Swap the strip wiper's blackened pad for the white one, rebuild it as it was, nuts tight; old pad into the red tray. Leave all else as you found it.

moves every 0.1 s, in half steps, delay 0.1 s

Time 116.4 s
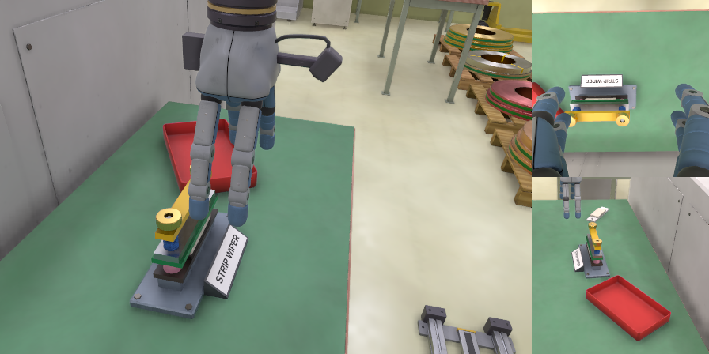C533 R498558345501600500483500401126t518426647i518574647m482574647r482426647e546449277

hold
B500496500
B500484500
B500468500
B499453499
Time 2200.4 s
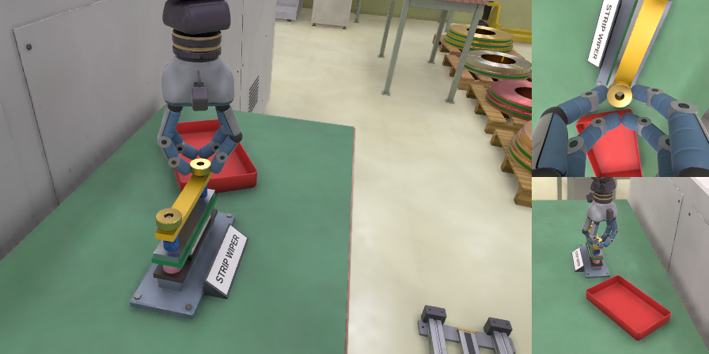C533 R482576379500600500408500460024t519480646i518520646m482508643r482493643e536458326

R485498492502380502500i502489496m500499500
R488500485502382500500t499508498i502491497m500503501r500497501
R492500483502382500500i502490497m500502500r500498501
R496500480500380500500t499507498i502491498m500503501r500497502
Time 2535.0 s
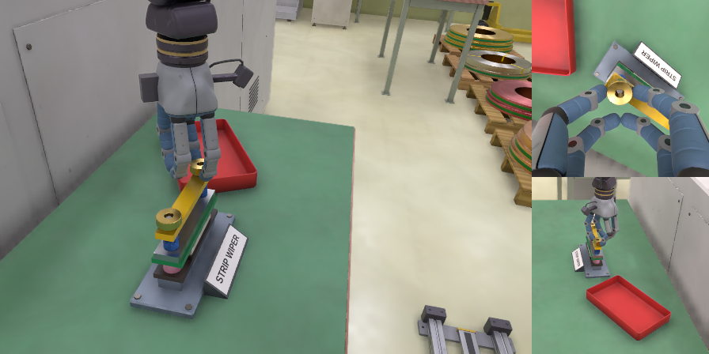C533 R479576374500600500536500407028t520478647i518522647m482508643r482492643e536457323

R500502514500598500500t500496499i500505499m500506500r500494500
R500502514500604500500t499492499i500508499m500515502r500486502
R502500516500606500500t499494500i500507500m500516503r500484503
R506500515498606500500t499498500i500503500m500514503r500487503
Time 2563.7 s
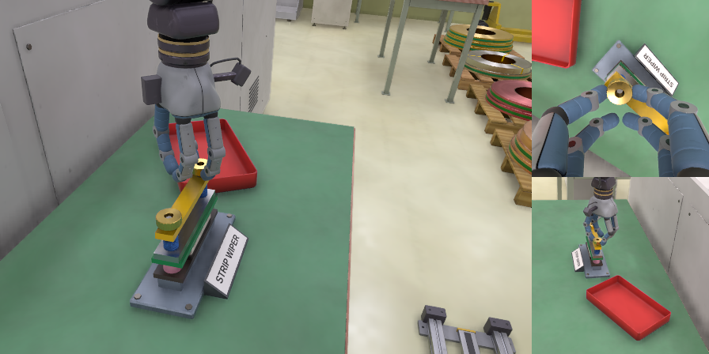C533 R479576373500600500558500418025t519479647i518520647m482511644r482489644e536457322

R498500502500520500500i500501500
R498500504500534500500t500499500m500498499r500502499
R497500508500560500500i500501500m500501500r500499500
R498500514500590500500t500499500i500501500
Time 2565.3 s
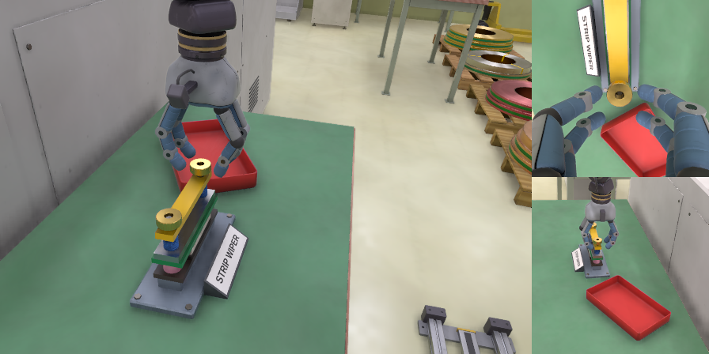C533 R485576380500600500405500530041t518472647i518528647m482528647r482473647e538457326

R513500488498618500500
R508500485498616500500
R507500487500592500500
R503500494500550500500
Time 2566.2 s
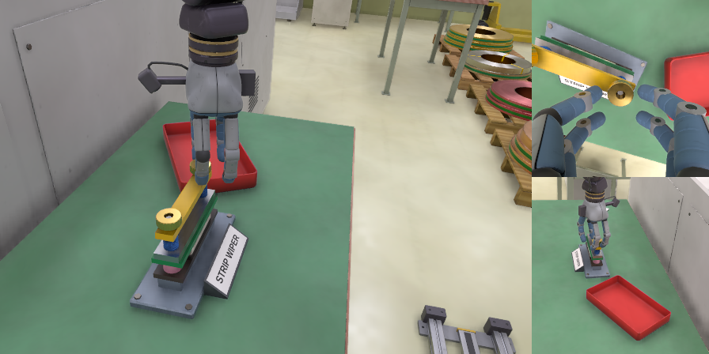C533 R488576377500600500478500597041t518472647i518528647m482528647r482473647e540455323

Rt500505500m500495500
Rt500505500i500494500m500495500r500505500
Rt500505500i500494500m500495500r500505500
Rt500501500i500498500m500499500r500501500
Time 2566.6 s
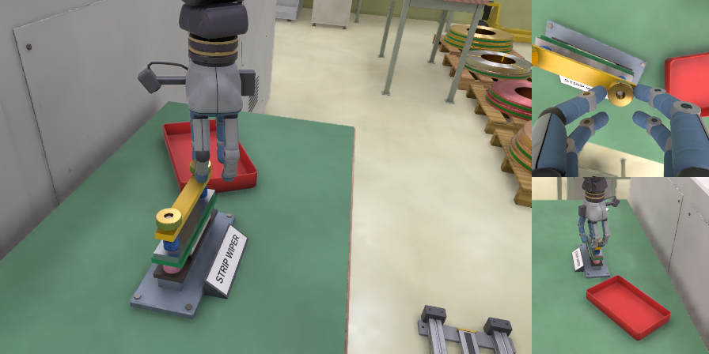C533 R488576377500600500478500597028t518478647i518522647m482522647r482478647e540455323

Rt500503498i500493497m500495498r500505498
Rt500508497i500487495m500489496r500510496
Rt500511495i500483493m500485494r500515494
Rt500510497
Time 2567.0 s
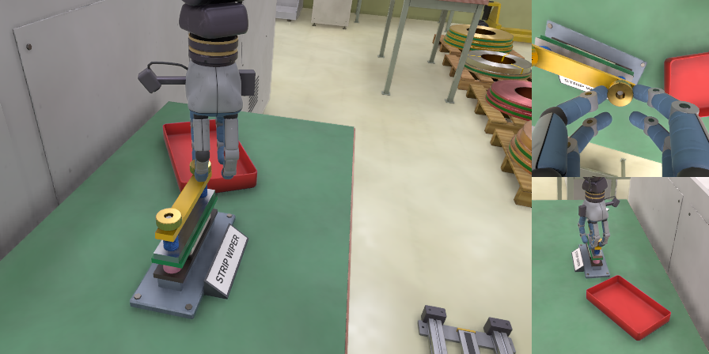C533 R488576377500600500478500597025t518479646i518521647m482517645r482483645e540455323

R500498500500494500500t500511497i500482494m500492498r500508498
R500498502500486500500t500511497
R498498504500468500500m500498500r500502500
R497500506500448500500
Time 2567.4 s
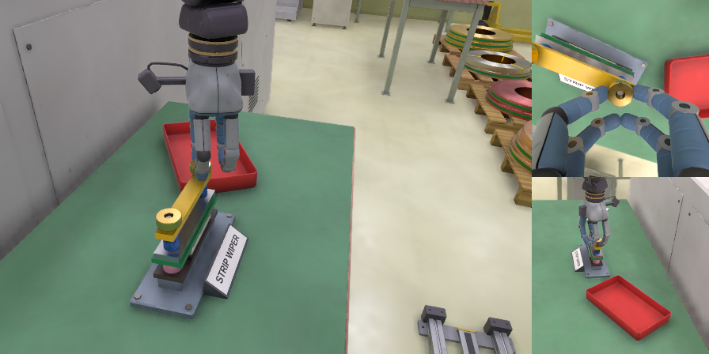C533 R488576377500600500471500596024t519480646i518521646m482506642r482493642e540456323

R495500509500428500500t500509497i500484495m500500499r500501500
R493500511500410500500t499508497i500486495m500502500r500498500
R489500511502398500500t499507498i500488496m500503501r500497501
R485500510502392500500r500497501
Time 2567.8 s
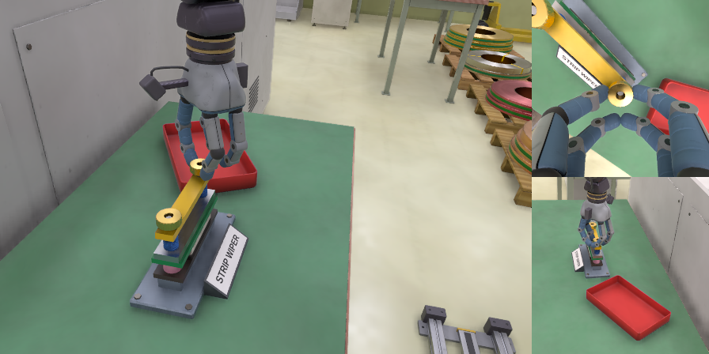C533 R486576379500600500427500568024t519480646i518521647m482508642r482492642e539457325

R485498508502392500500i500487496m500501501r500499501
R485500506500392502500t499509497m500499500r500501500
R484500500500392502500
R484500500502392500500t499509497i501489497
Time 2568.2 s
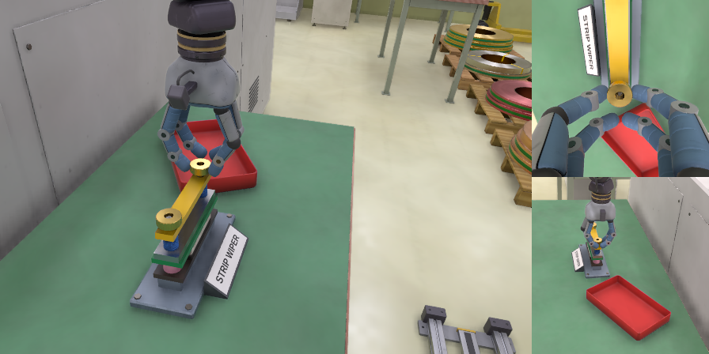C533 R483576380500600500400500500023t519480647i518519646m482509643r482491643e537458326

R484500498502392500500t499508497i501490497m500501500r500499500
R485500494500392500500t499507498i501492498m500503501r500497501
R485498492500394502500i501492498
R488500487502394502500t499506498i501493498m500504501r500496501
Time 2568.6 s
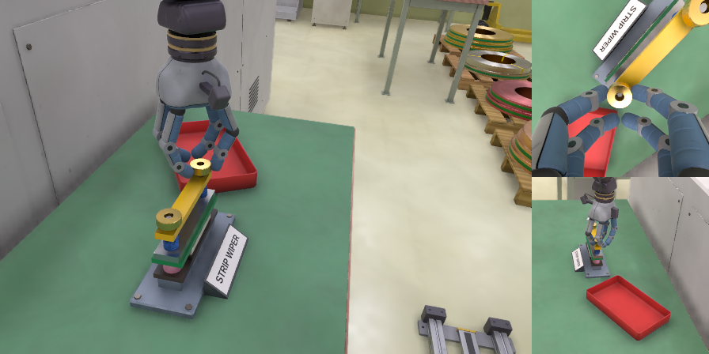C533 R481576379500600500421500439024t519479647i518520647m482509643r482490643e536458326

R492500485502392502500t499507497i501491497m500501500r500499500
R492500485502392500500t499508497i501491497m500499500r500501500
R498500484500392500500t500511496i501488495m500496498r500504498
R500500484500392500500t500513495i501485494m500493497r500507497
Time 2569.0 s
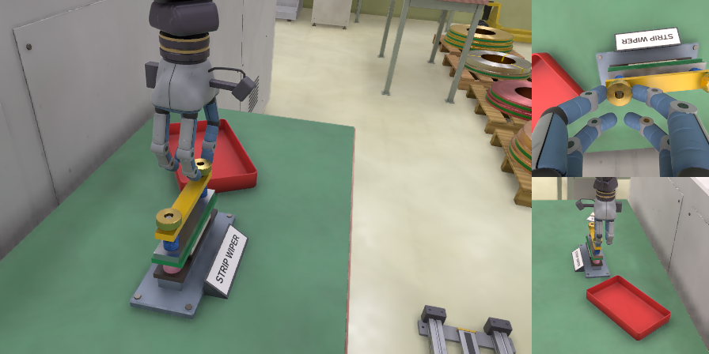C533 R479576377500600500484500401025t518479647i518520647m482512644r482488644e535458324

R502500486500404500500i501484494
R505498487502420500500t499514495i501483494m500495498r500505498
R505498491500446500500t499513496i501483494
R502500496500474500500i501483494
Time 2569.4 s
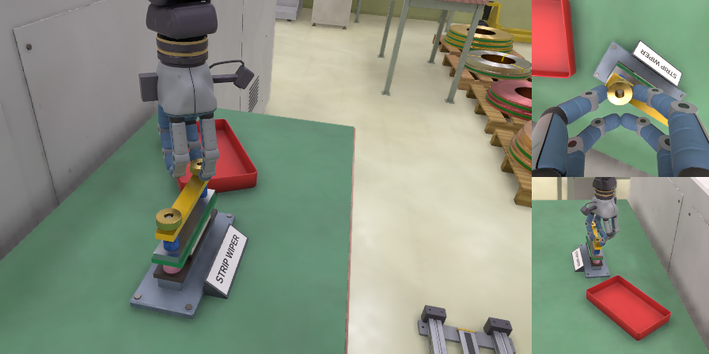C533 R479576373500600500553500415024t519480646i518519646m482506642r482493642e536457322

Ri501484494
R500500500i501484495m500498500r500502500
Rt499512496i501486495m500499500r500501500
R500500500500502500500t500506498i501493498
R500500500500508500500t501500500i500499500m500500499r500500499
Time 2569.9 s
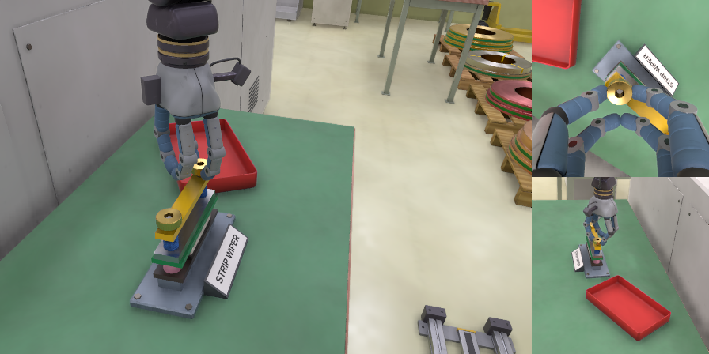C533 R480576373500600500558500418024t519480647i518520646m482507642r482493642e536457322

R498500502500520500500t500499500i500501500
R498500504500534500500m500501500r500499500
R497500508500558500500t499500500i500501500m500501500r500499500
R497500512498588500500t500499499m500502500r500498500
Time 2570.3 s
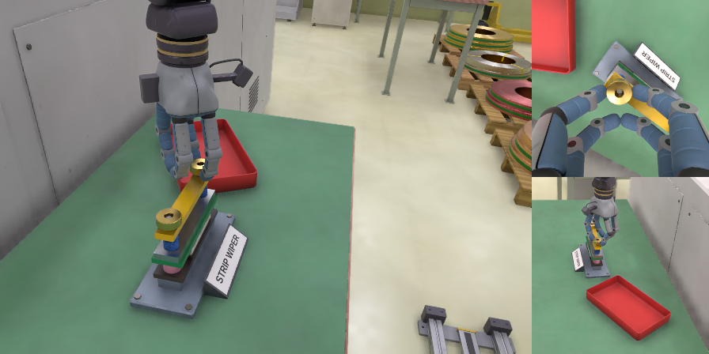C533 R479576374500600500542500409028t519477647i518521647m482507642r482492642e536457323

R498500516498608500500t500496500i500505500m500506501r500494501
R502500518498614500500t500492499i500507499m500515503r500486503
R504500518500616500500t500493500i500506500m500516504r500484504
R508502517500616500500t500497500m500514503r500487503
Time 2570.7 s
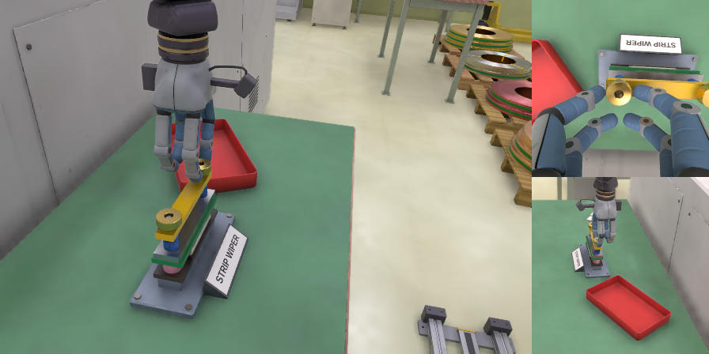C533 R479576377500600500480500402035t519474647i518525647m482513643r482487643e535458324

R510502515500616500500t500501500m500508502r500492502
R513500511498616500500t500502500m500505501r500495501
R515500506498616500500
R517500504498616498500
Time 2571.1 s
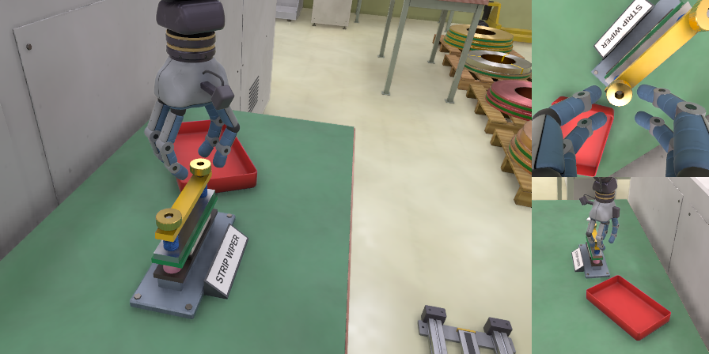C533 R481576380500600500415500448041t519471646i518528647m482526646r482474646e536458326

R518500502498616498500
R518500500500616500500
R518500496500616500500
R515500490500616500500
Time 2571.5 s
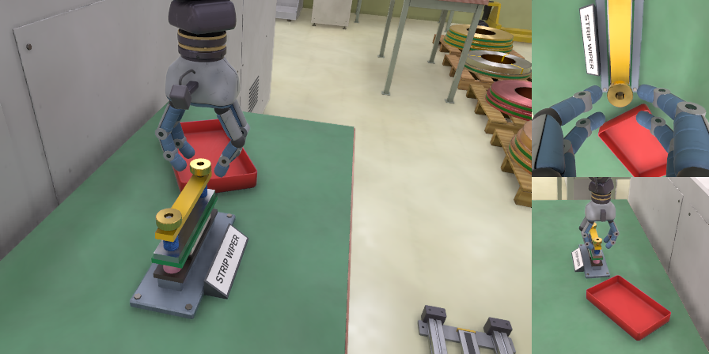C533 R485576380500600500407500536040t519472646i518528647m482528646r482472646e538457325

R513500488498616500500
R511500487498616500500
R508502485498616500500
R504500481500616500500
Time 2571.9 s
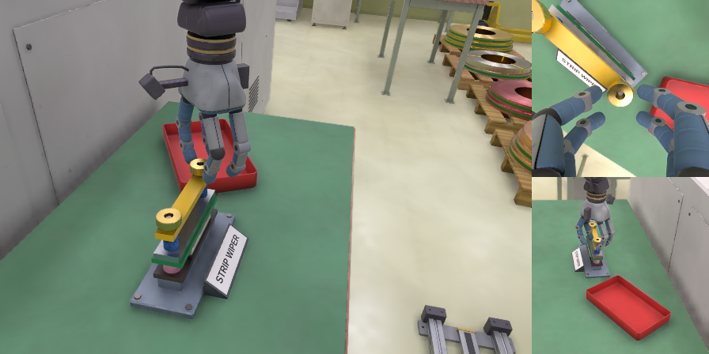C533 R488576378500600500462500592040t519472646i518528647m482528646r482472646e540456323

R500500482500616498500
R496500482498616498500
R492500485498616500500
R490500485500616500500
